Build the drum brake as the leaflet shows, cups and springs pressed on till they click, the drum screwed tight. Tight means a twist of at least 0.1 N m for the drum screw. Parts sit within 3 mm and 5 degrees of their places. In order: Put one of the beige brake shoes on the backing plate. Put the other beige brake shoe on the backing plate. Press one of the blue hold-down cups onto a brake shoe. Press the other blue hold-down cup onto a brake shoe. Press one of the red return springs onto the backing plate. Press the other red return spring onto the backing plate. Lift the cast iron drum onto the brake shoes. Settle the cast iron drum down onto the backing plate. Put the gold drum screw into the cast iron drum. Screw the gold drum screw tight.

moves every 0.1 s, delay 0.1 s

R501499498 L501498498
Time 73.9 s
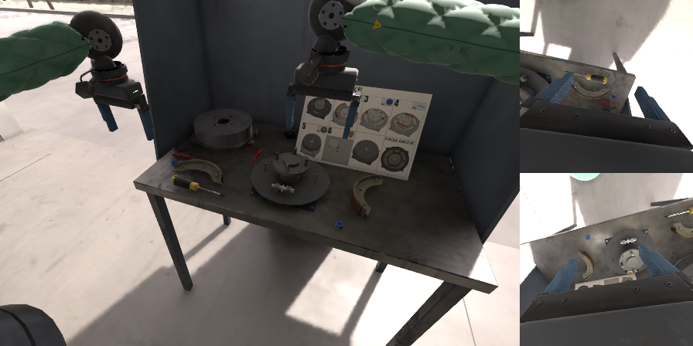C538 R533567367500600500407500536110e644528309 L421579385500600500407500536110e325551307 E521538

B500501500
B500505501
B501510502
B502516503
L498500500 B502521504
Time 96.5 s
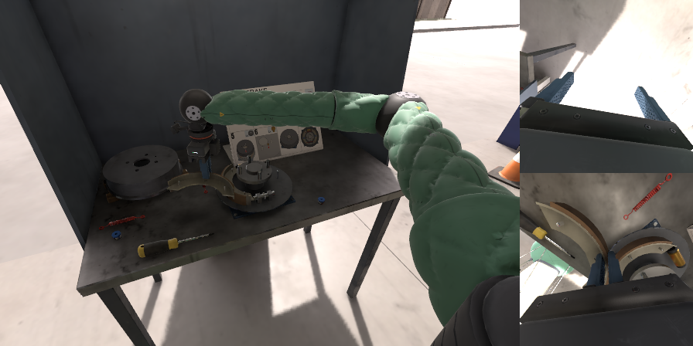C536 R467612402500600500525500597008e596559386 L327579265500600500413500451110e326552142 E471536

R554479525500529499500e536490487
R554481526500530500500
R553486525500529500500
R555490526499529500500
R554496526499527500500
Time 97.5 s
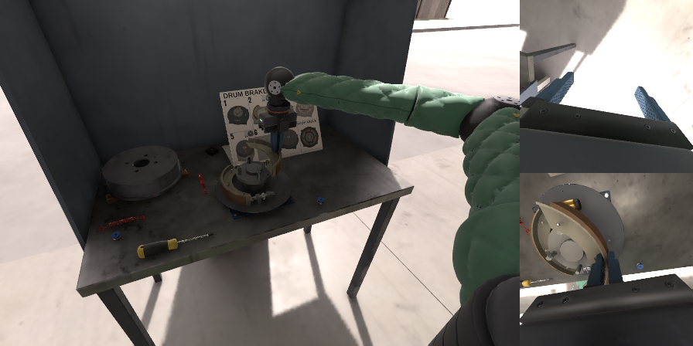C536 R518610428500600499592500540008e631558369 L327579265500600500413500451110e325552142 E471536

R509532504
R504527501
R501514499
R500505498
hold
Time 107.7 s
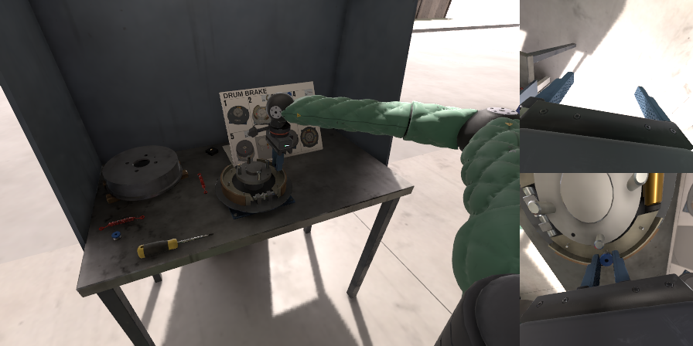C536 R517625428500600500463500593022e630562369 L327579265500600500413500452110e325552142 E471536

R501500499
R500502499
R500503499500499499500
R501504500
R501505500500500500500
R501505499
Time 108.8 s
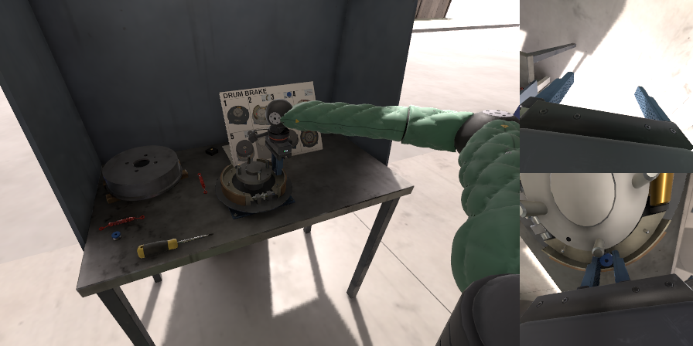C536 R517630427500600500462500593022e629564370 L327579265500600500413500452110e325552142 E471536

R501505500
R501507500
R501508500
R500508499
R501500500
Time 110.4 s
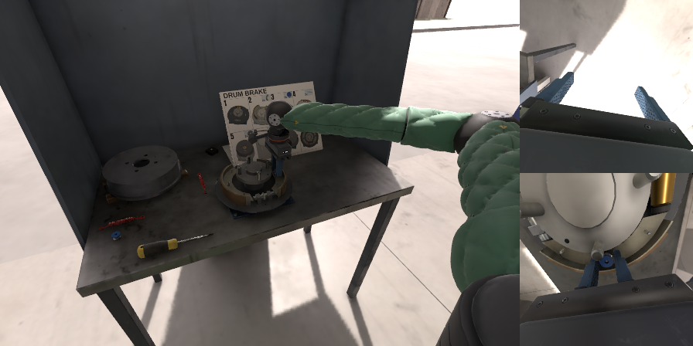C536 R517631427501600500462500593027e629564370 L327579265500600500413500452110e325552142 E471536

R500474499
R497460497500501500500
R492453494500503500500
R483453490500507500500
R475458487500511500500e480488513
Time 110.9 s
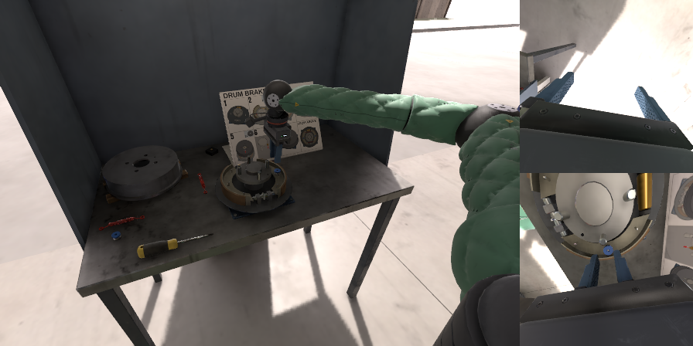C536 R512611425500600500467500595027e627560371 L327579265500600500413500452110e325552142 E471536

R466467482500516500500e473488517
R457473477500521500515
R451483472500525500500
R447489471500528500500
R445497470500529501500
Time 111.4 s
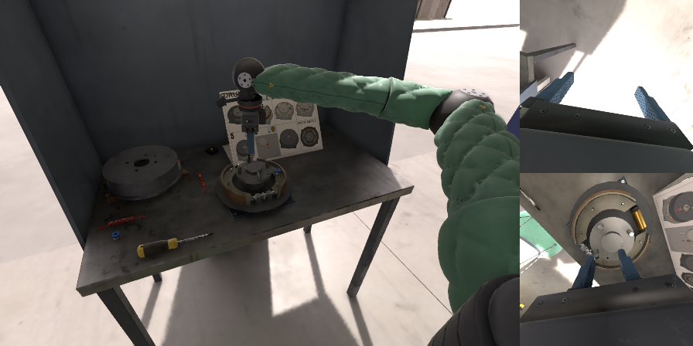C536 R489599413501600500508500600042e610555380 L327579265500600500413500452110e325552142 E471536

R445503470500529501500e451501520
R444507469500529501500e447501519
R446510470500529500500e447503517
R447514470500529500500
R445516470500530501500
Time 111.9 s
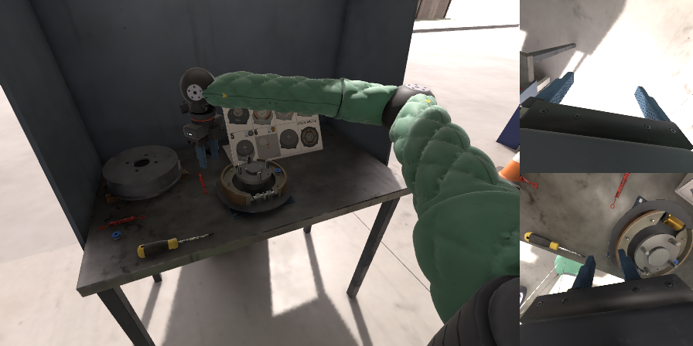C536 R459603396501600500558499581042e585556389 L327579265500600500413500452110e325552142 E471536

R447517471500529501500
R448519471500529501500
R449521472500529501500
R449522472500529501500
R448523472500527500500e439514499
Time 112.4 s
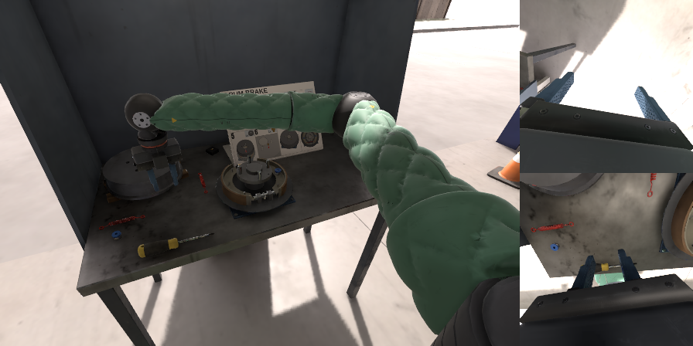C536 R430615381500600500592500539042e556563392 L328579265500600500413500452110e326552142 E471536

R450525473500523500500e440514496
R451527472501517501500e443516494
R454529474501511501500
R462525479500505501500
R471521484
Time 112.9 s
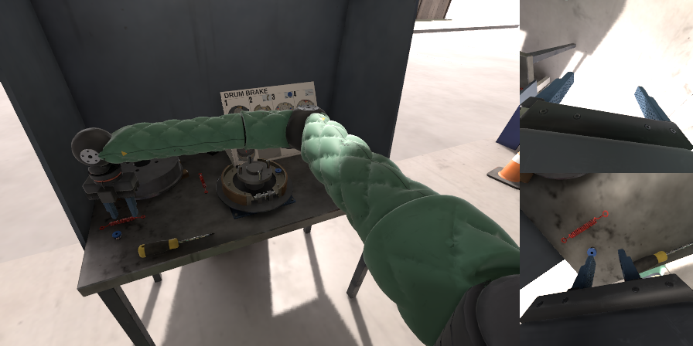C536 R405630367500600500599500512042e530571389 L328579265500600500413500452110e326552142 E471536

R484519491
R494516495
R499509499
hold
hold
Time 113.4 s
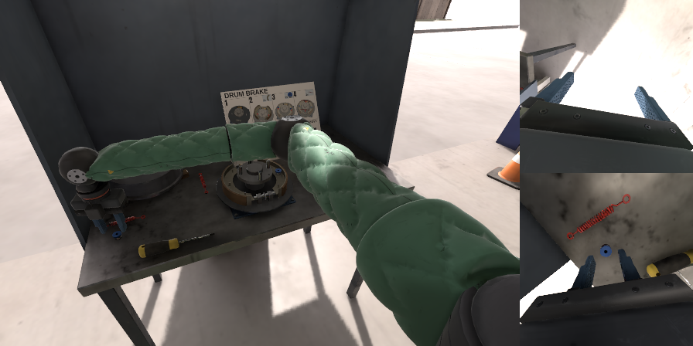C536 R400637365500600500599500512042e525575387 L328579265500600500413500452110e326552142 E471536

hold
R501501501
R501504502
R501507502500501500500
R501510500
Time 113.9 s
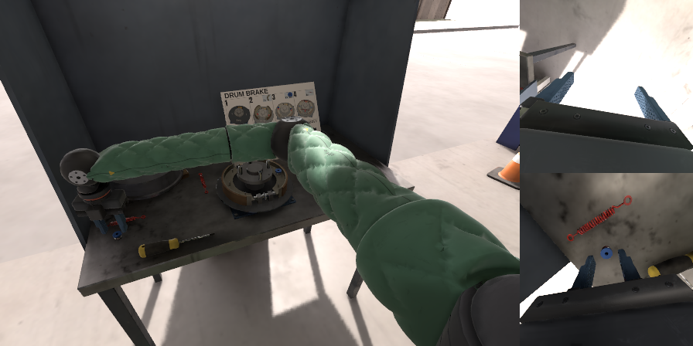C536 R400639366500600500599500512042e525576387 L328579265500600500413500452110e326552142 E471536

R502510499
R502508500
R501505500
hold
R501499500
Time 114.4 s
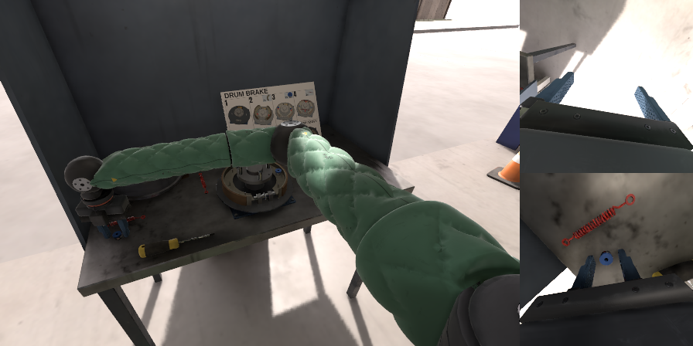C536 R400644366500600500599500512042e524578387 L328579265500600500413500452110e326552142 E471536

R501498500500500500460
R501498500500500500460
R501498500500500500460
R502499500500500500464
hold
hold
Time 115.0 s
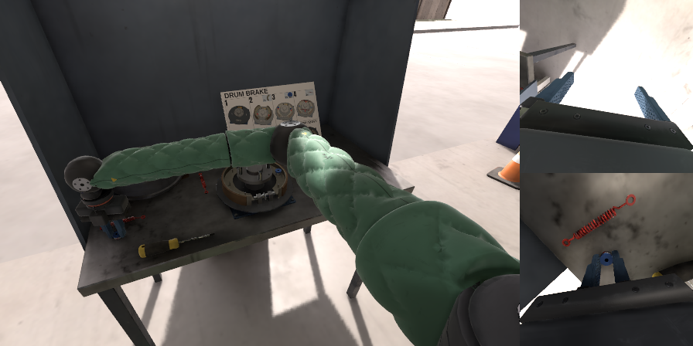C536 R400643366500600500599500512021e524578387 L328579265500600500413500452110e326552142 E471536

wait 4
R502491500
R505484502
R514481507500501500500
R525481513500504500500
R538481520500511500500
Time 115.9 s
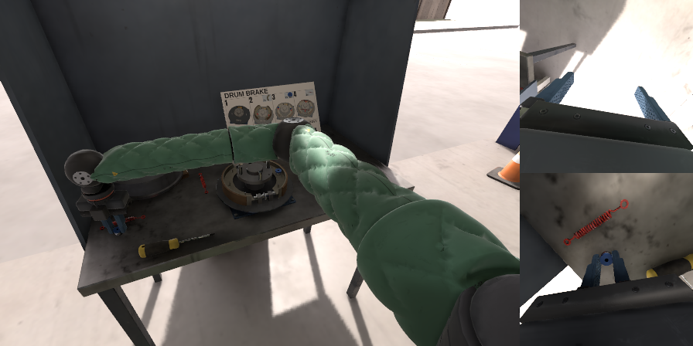C536 R404638368500600500599500510021e531575389 L328579265500600500413500452110e326552142 E471536

R546481525500519500500
R551481529500527500500e546492506
R550483528500531500500e546491504
R552484529500533500500
R552485529500533500500
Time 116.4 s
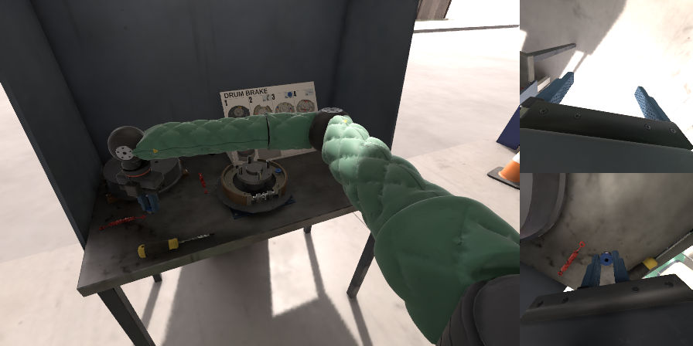C536 R428628382499600501594501467021e557570392 L328579265500600500413500452110e326552142 E471536

R552486529499533500500
R552488529499532500500
R553489530500532499500
R553489530500531499500
R551491529500526500500e541495491
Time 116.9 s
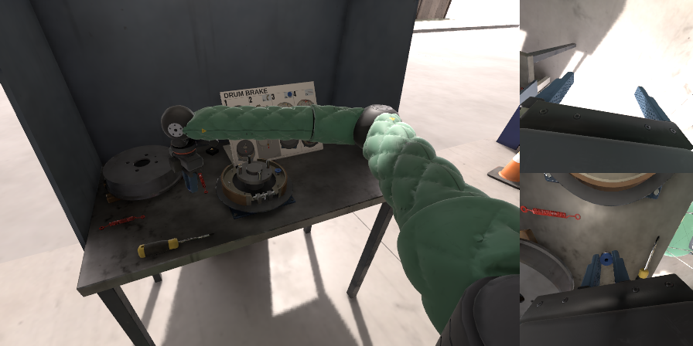C536 R455622399500600500558500419021e584568389 L328579265500600500413500452110e326552142 E471536

R549494527500519500500e539496490
R541497523500510500500e528496492
R530503516
R517506509500501500500
R508509504
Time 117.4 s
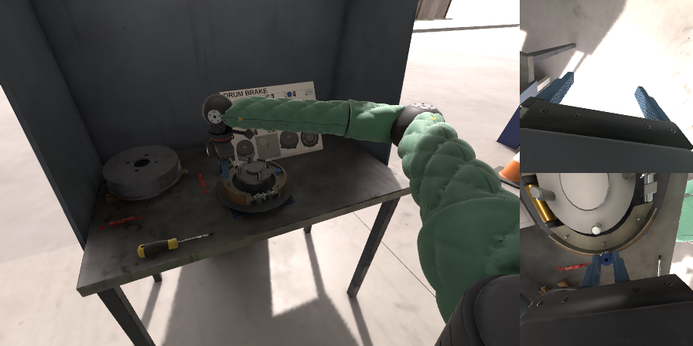C536 R475621411500600500538500407021e600566384 L327579265500600500413500451110e325552142 E471536

R502508501
R501504500
hold
hold
hold
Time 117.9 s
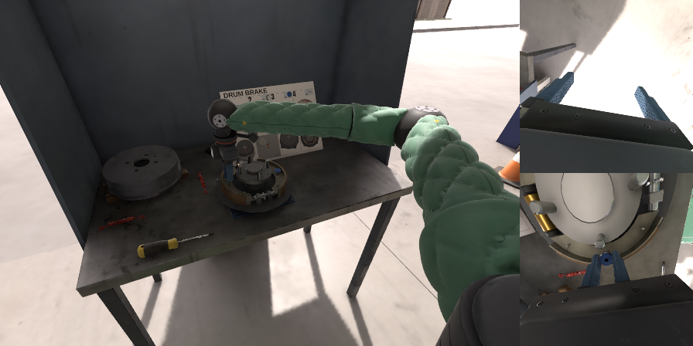C536 R476624411500600500537500407021e600567384 L327579265500600500413500452110e325552142 E471536

R501499499
R501501498
R501503498
R502504499
R502504500
R501504500
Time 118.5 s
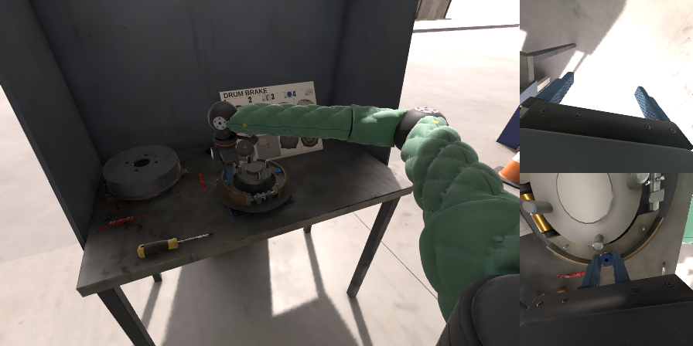C536 R476626411500600500537500407021e600568384 L327579265500600500413500452110e325552142 E471536

R501504499
R501505499
R501505499
R501505499
R501505499500499500500
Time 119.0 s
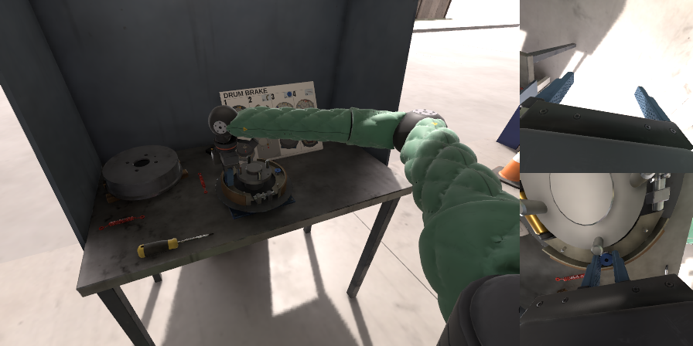C536 R476630411500600500537500407021e600569384 L327579265500600500413500452110e325552142 E471536

R501505499
R502506499500500500500
R502508499
R502509499
hold
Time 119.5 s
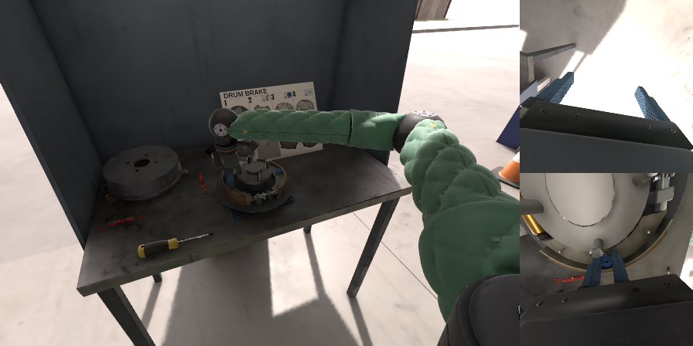C536 R476631411499600501538501407020e600570384 L327579265500600500413500451110e325552142 E471536

R502499499
hold
hold
hold
hold
hold
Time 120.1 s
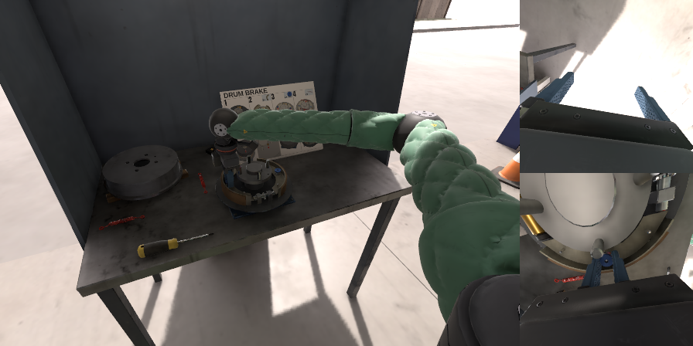C536 R476631411499600501538501407020e600570384 L327579265500600500413500452110e325552142 E471536

R502499499500500500510
R502499499500500500506
hold
hold
R501494500
R500487500
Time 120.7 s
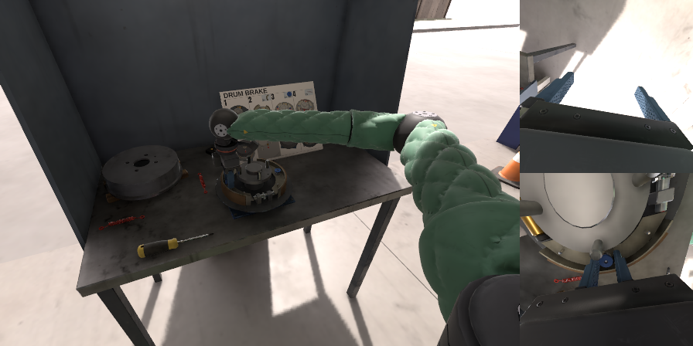C536 R476631411500600501538501407026e600570384 L327579265500600500413500452110e325552142 E471536

R497482502
R489482507
R479487515500500499540
R466492525500500499540
R458498530500500500540
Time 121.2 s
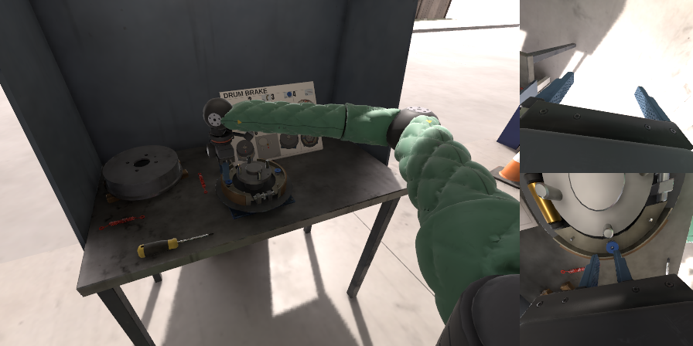C536 R469624416500600500538500407041e589568387 L327579265500600500413500451110e325552142 E471536

R456506531500500500532e444503512
R461513528
R472519520
R484523512
R494525506
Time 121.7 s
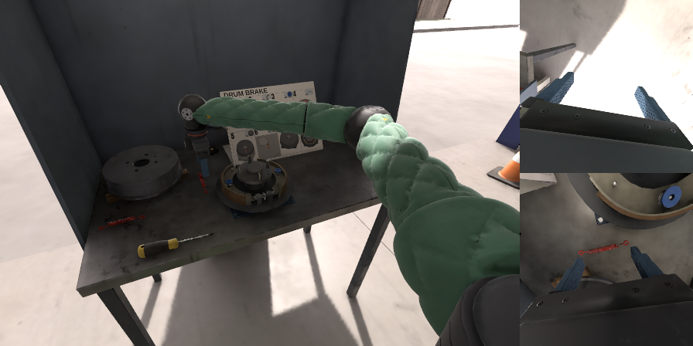C536 R450630429501600499538499407084e570571390 L328579265500600500413500452110e326552141 E471536

R498520502
R500511500
R501501500
L501499499
hold
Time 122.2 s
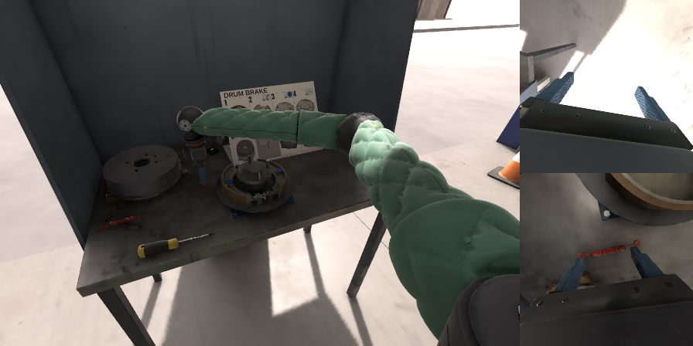C536 R448637431501600500538500407084e568574390 L328579265500600500413500452110e326552141 E471536

hold
hold
R502499501
hold
hold
hold
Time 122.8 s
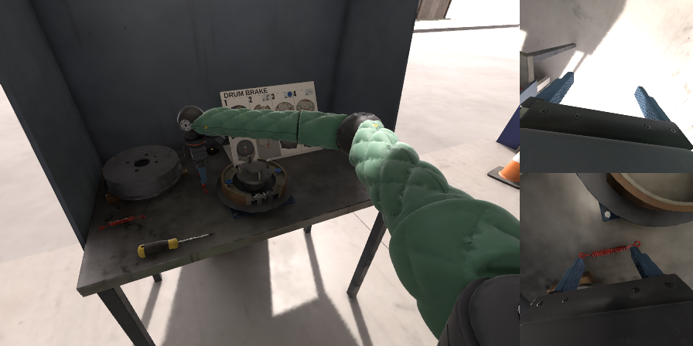C536 R448637431501600500538500407084e568574390 L328579265500600500413500452110e326552141 E471536

R502501496
R503504494
R503507496
R502508499
R501509499
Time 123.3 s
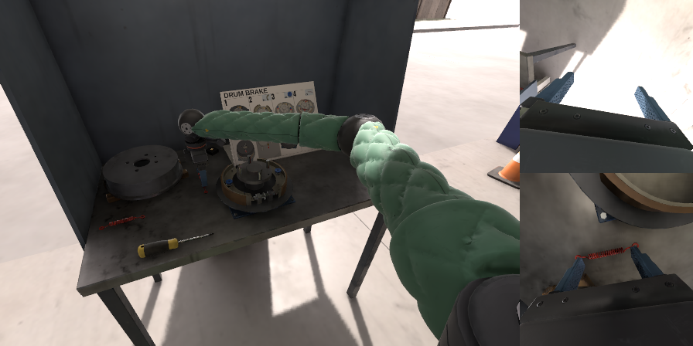C536 R449640430501600500538500407084e569575390 L328579265500600500413500452110e326552142 E471536

R501508499
R501505500
hold
R501500499
R501499499499500501460
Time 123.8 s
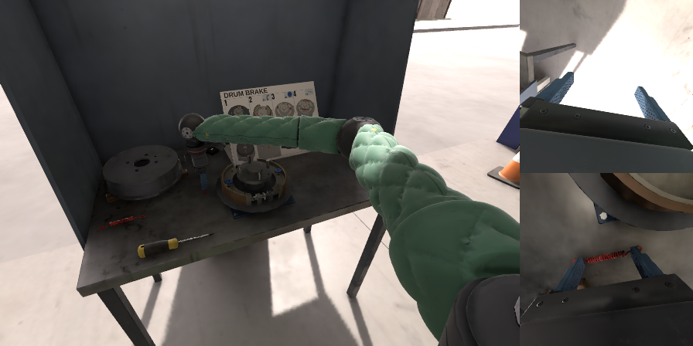C536 R449643430501600500538500407084e569577390 L328579265500600500413500452110e326552141 E471536

R501499499499500501460
R502498500500500500460
R502498500501500500490
R501499500500500500490
R501499499500500500490
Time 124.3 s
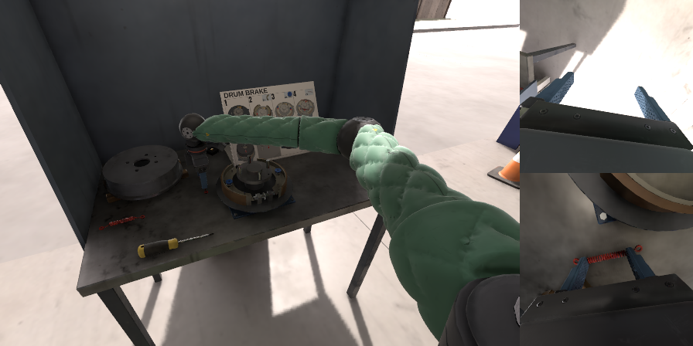C536 R449643430500600500538500407069e569577390 L328579265500600500413500452110e326552141 E471536

hold
hold
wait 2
R502485500
R503471500500497500500
R509458501500488500500
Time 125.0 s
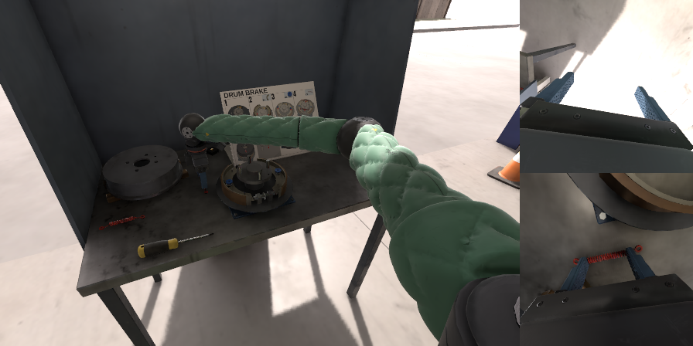C536 R449639429500600500538500408069e570574390 L328579265500600500413500452110e326552141 E471536

R515454501500478500500e506478502
R520456502500471500500
R523463502500468500500
R526469503499466500500
R529472504499466500500
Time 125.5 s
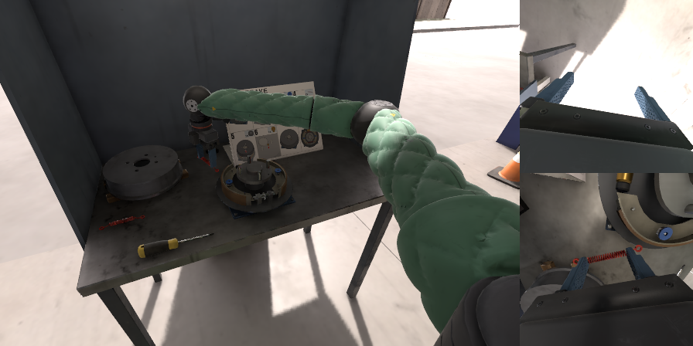C536 R458618431500600500576500435069e579564390 L328579265500600500413500452110e326552142 E471536

R533476504500465500500
R535480504500466500500
R538485504500466500500
R539491504500466500500
R537501504499468500500
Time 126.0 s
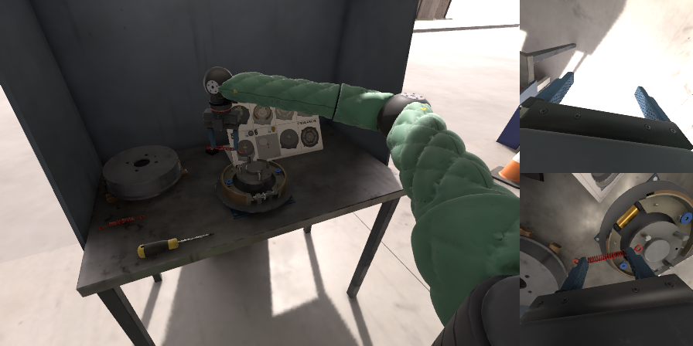C536 R476608433500600500600500494069e595560386 L327579265500600500413500452110e326552141 E471536

R534511504499471500500e520503493
R527522503500478500500e516505494
R521529502500484500500
R512531500500492500500
R505526500
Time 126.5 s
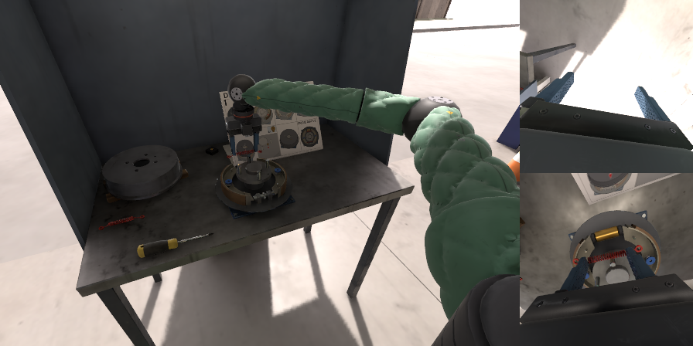C536 R490618435500600499593500536069e605563382 L327579265500600500413500451110e325552142 E471536

R502517500
R502507500
hold
hold
R501499499
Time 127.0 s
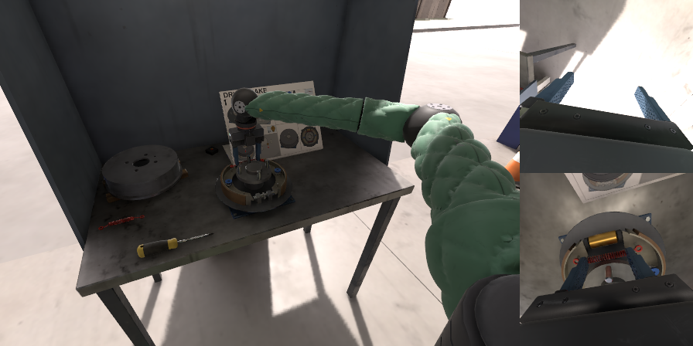C536 R490624435500600500593500536069e605565382 L327579265500600500413500452110e325552141 E471536

hold
R501499499500499500500
hold
R501499500
R501500500500500501500
R501502500
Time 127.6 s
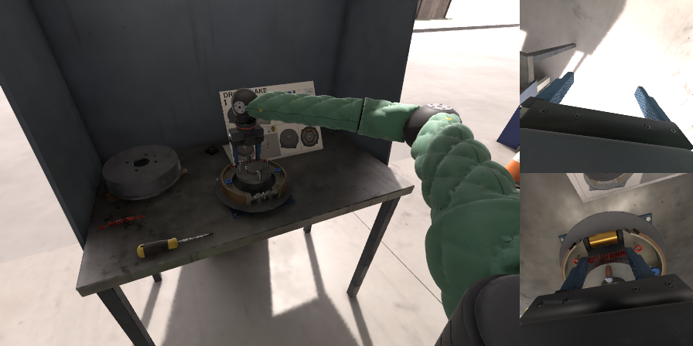C536 R490625435500600500593500537069e605565382 L327579265500600500413500452110e325552142 E471536

R501504500
R501505499
R502505499
R502504499
R501504500
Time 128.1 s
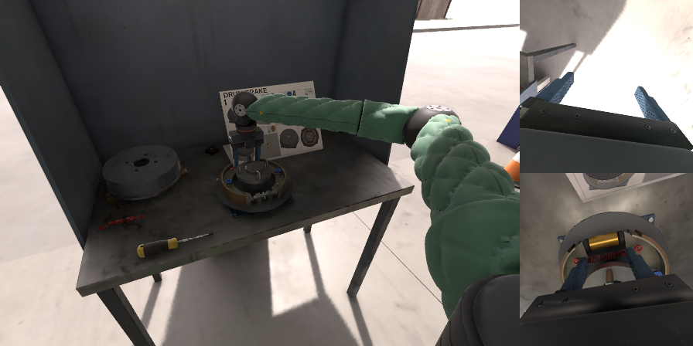C536 R490627435500600500593500537069e606566382 L327579265500600500413500452110e325552141 E471536

R501504500
R501505500
R501505499
R501505499
R501507499
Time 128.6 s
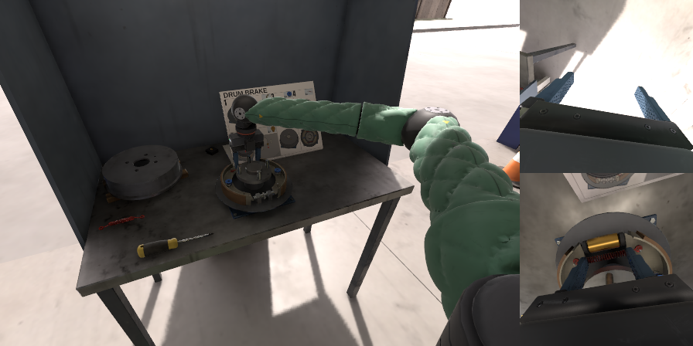C536 R490629435500600500593500537069e605567382 L327579265500600500413500452110e325552142 E471536

R501509499
R501510500
hold
R501500500500500500500
R501499500
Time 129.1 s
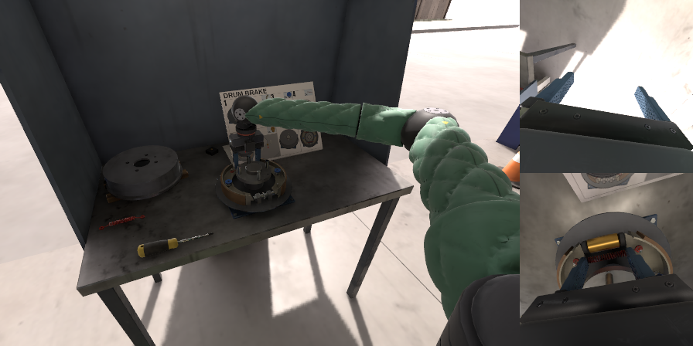C536 R490630436500600500593500537069e605568383 L327579266500600500413500451110e325552143 E471536

hold
hold
hold
hold
R501499499500500500510
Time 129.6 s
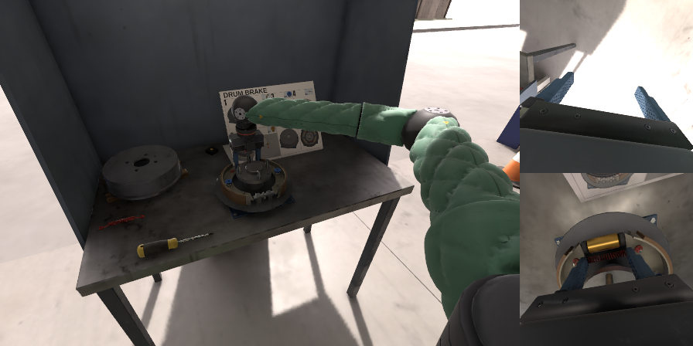C536 R490630435500600500593500537069e605567382 L327579265500600500413500452110e325552142 E471536

R501499499500500500506
hold
hold
hold
hold
R501495500
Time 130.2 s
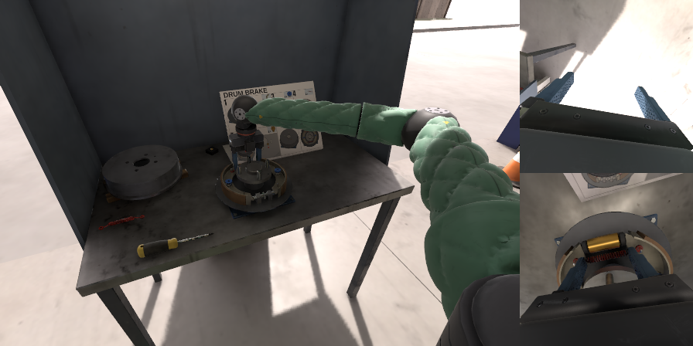C536 R490630435500600500593500537075e605567382 L327579265500600500413500452110e325552142 E471536

R501483500
R499468498
R495455495
R489448492
R482451488
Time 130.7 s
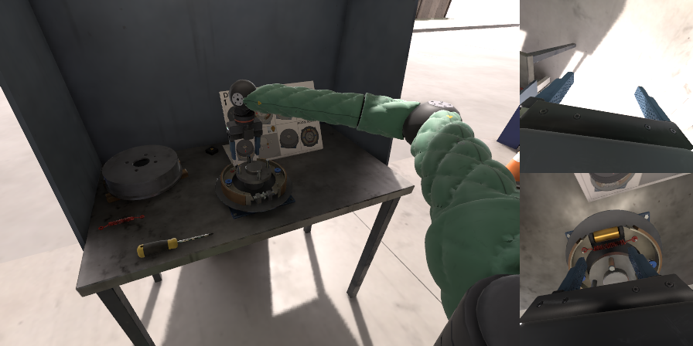C536 R488612433500600500593500537075e604562383 L327579265500600500413500452110e325552141 E471536

R473460484e474485510
R464472478500499500500e469489511
R456480473500499500509e463494512
R450491469e455499513
R446498468500499501500e452502512
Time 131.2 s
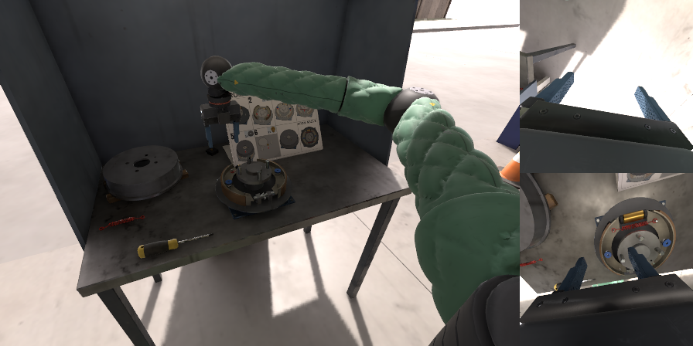C536 R467599421500600500592500538083e588556388 L327579265500600500413500452110e325552142 E471536

R444506466e448505511
R445512467e448506509
R445518466500499500500
R446520467
R447523468
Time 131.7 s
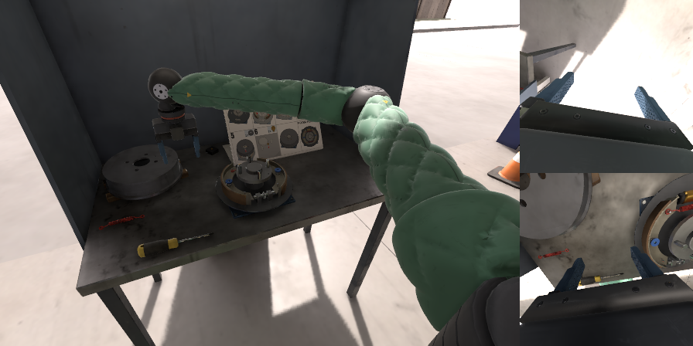C536 R437606403500600500592500540084e563559392 L328579265500600500413500452110e326552142 E471536

R449526469500499501500
R450528470
R450530469
R451532470
R455532473
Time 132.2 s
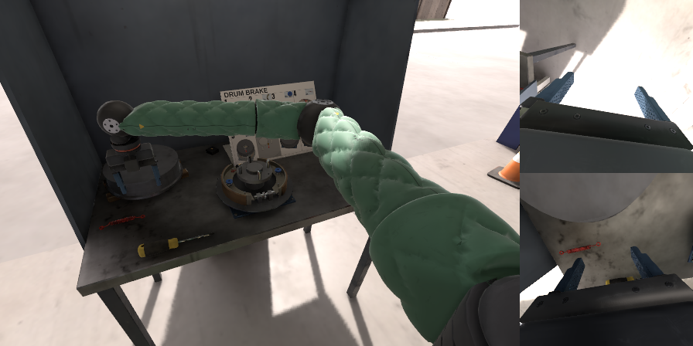C536 R409622387500600500591500540084e536568390 L328579265500600500413500452110e326552142 E471536

R464529478
R474525484
R487521491
R496516496
R500507499
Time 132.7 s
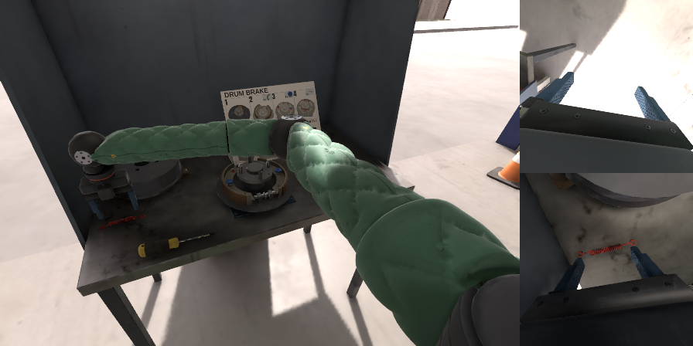C536 R397636380500600500591500540084e524575387 L328579265500600500413500452110e326552142 E471536

hold
hold
R502501499500499500500
R502504499
R502507499
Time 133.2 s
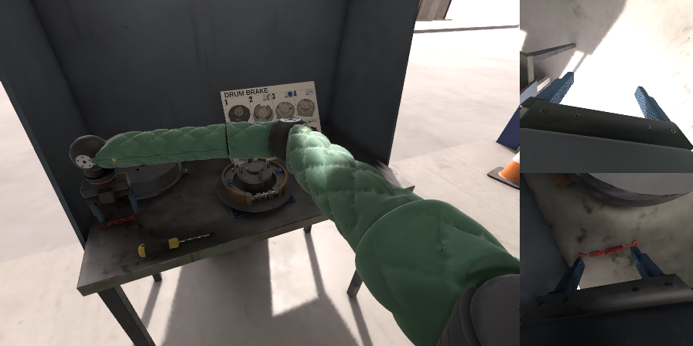C536 R397638380500600500591500541084e524576387 L328579265500600500413500452110e326552142 E471536

R501509499
R501509500
R501507500
R501504500
hold
